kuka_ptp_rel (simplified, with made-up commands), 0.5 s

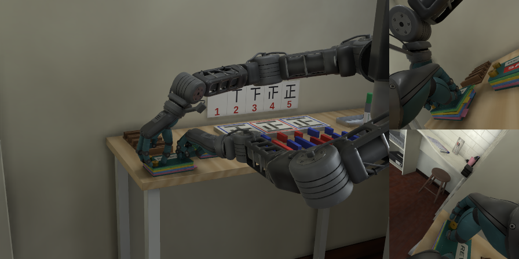R joints 75 29 -80 80 60 -56 28, 669 -74 43, 1 0 -100, 90 44 1, 27, tips 15 26 124, 24 68 125, 7 68 126, -10 40 66. L joints 62 19 -91 94 -19 -46 90, 593 -129 37, 58 -35 -74, -63 38 -67, 0, tips 15 -49 122, 25 -50 126, 7 -51 126, -10 -41 62. Torso joints 204. Base. Camera 578 1203 541, -1 -95 -30, -100 1 2

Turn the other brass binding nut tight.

R: PTP_REL {A1 -1.86, A2 -6.25, A3 8.17, A4 -19.08, A5 32.32, A6 -7.51, A7 -66.62}
R: GRIP(27.5)
